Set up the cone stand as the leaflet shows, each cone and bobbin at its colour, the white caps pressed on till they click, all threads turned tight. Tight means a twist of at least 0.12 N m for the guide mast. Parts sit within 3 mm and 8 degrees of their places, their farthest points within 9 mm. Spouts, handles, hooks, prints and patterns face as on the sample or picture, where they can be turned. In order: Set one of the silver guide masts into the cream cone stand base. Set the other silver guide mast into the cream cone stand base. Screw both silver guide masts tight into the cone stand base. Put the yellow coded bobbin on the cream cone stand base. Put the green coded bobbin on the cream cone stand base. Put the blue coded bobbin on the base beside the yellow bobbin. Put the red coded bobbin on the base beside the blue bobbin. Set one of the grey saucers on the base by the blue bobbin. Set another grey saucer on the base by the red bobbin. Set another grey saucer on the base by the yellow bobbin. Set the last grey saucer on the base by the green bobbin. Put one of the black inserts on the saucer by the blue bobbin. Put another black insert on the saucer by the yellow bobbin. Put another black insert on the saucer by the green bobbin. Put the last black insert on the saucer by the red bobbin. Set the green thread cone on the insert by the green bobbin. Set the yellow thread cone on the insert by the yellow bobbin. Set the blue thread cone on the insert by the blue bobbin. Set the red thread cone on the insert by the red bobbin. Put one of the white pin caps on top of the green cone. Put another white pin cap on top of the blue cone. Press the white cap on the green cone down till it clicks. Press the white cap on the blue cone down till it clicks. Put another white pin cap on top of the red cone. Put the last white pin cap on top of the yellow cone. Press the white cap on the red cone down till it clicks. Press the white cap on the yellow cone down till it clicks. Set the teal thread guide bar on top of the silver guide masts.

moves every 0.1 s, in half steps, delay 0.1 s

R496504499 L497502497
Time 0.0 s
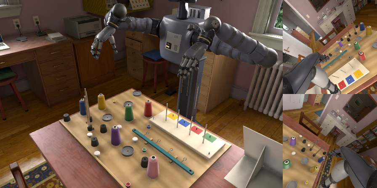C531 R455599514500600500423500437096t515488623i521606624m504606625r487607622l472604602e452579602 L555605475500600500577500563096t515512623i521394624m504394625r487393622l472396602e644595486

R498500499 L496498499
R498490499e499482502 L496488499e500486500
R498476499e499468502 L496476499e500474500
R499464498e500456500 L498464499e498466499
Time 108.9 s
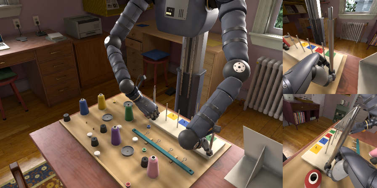C531 R516671480524593528576500435010t511529623i515563625m506545563r490542557l478541551e460596547 L573671418555583497495500400010t518470624i515435625m506455563r490459557l478458552e589587433

Rt501497500i500502500l500499500 Lt499503500i500497500
Rt501496500i500503500 Lt499504500i500497500
Rt501493500i500507500m500500502r499499502l500499502 Lt499507500i500494500m500500503r500500502l500500502
Rt502495501i500507500r499499504l501499504 Li500496500m500500506
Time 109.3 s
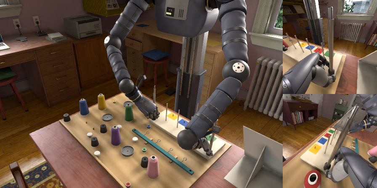C531 R516671479525593528575500434015t512525623i515567625m506544564r491542557l478540552e460596548 L573671418556583497494500400016t517474624i515431625m506456564r491460558l478460553e588587433

Rt502497501m500500506l501499503 L500502500t499504500m500501507r499499504l501502503
R500502500500496500500t502502500i499500500m500500506r500501504l501500505 L500502500500496500500t499500500i500502500m500500506r499500504l501502503
R502502501500482500500t501502500i500498500m500500506r500501504l500500504 L501502498499482502500i500502500m500500505l501501503
R502502499500468500500m500500502 L499502496499468502500m500500502r500500502
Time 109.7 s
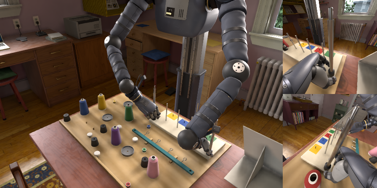C531 R516671480524593528577500436021t514522624i515572625m506543571r490541562l479539557e460596548 L573671418556583498496500400021t515478624i515428625m506457572r490459562l479461556e588587433

R503502497500462500500i500499500m500500502r500500502l500500502 L502502494500462500500m500500502r500500502l500500502
R503502497500462500500m500500502 L499504496500462500500r500500502
R502502499500464500500r500499501 L501504496500464500500r500500502
R502502501500468500500t501504500i500496500r500499501 L501502496500468500500t500495500i500505500l500500501
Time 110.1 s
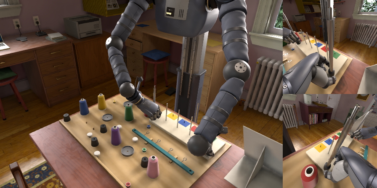C531 R516671479516593534591500459019t514522624i515571625m506543573r490541565l478539559e463595539 L573671418554583513524500403020t515478624i515429625m506457574r490460565l479461559e589587433

R500502500500478500500r500499501 L501502498500478500500
R500502500500490500500t500504500i500495500 L500502500500490500500t500495500i500505500
R500504500502494501500t500504500i500495500 L498502499500496500500t500496500i500505500
R500504500i500495500 L499502498498496499500t500496500i500505500
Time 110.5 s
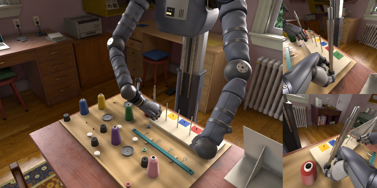C531 R516671480511593536596500472013t515526624i515567625m506543574r490540566l478539560e466594534 L573671418552583521537500407012t515472624i515433626m506457574r490459566l478461559e590587433

R500502500500496500500t500504500i500495500 L499502498498496499500t500496500i500500499
R502502501500496500500t500505499i501494499 L501504498500496500500t500494499i501508498
Rt501514496i502485495m500500498r500500497l500500498 Lt501486495i503518494m500500497r500500497l501499498
R500502500500498500500t502524492i504477491m500500497l501500497 Lt502477491i504526490
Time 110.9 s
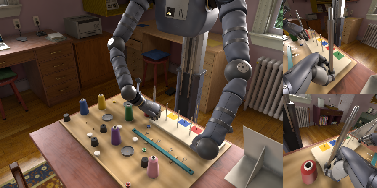C531 R516671480510593536597500475010t515528624i515564626m506543574r490540566l478539559e467594532 L573671417551583522540500408010t515470625i515434625m506457574r490459566l478461559e590587433

Rt502525491i504477490m500500497r500500497 Lt502477491i504526490m500500497r500500497l501499497
Rt502526491i504475490m500500497r500500497l501501497 Lm500500497r500500497
R500502500500502500500m500500497r500500497 Lm500500497l500500498
R500502500500508500500m500500497r500500497l500500498 L498500499500506500500t503477492m500500497r500500497l500500498
R498502499500514500500m500500497r500500497l500500498e483498514 L498500499500514500500m500500497l500500498e500492494
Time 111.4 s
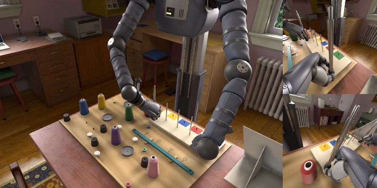C531 R516671480509593536597500475009t515529624i515563625m507543570r490540561l479540555e467594532 L573671418551583522540500408008t515469624i515435625m506457569r490459561l479460556e590587433

R498500499500524500500 L498502501500524500500m500500497r500499497l500499498
R498500501500532500500t504526490m500500497r500501498l500501498 L498502501500532500500
R498502501498536499500 L499500504500536500500m500500497r500499498l500499498
R498502501498536499500m500500497r500501498l500501498 L499500504500536500500
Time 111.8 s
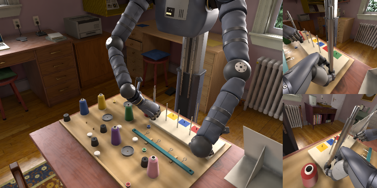C531 R516671480515593535591500459009t513529624i516563625m507543566r490540558l479540553e464595538 L573671418554583513524500403008t517469624i515436625m507456566r490459558l479460553e589587433

R498502501500536500500t506521493i503479492m500501498 L501500502500536500500t499476491m500499498r499499498l500499498
R498502499500534500500t506516496i502484495 L501500502500534500500t498483494i503518494
R498502499500522500500t503504500i500495499m500500501r500500501l500500501 L502500501499522498500t498495499i501505499m500500501r500500501l500500501
R500502500498510499500t502499500i500501500 L504502499499510498500t499501500i500499500
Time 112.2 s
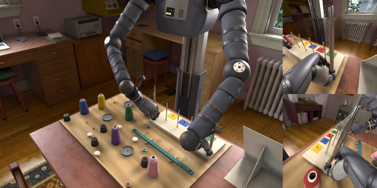C531 R516671480523593529578500437008t510530623i516563626m507544563r490541556l478541551e460596547 L572671418555583499499500400009t520470624i515436625m507456563r490458556l478458551e589587433

Rt503498500i500502500 L505502497t499502500i500498500
Rt502497500i500503500 L504502499500502500500t499503500i500497500
Rt502495500i500504499m500500501 Lt499505500i500497500
Rt503492500i499507499m500499505r500500502l500500502 Lt498507500i500493500m500501505r500502503l501502503
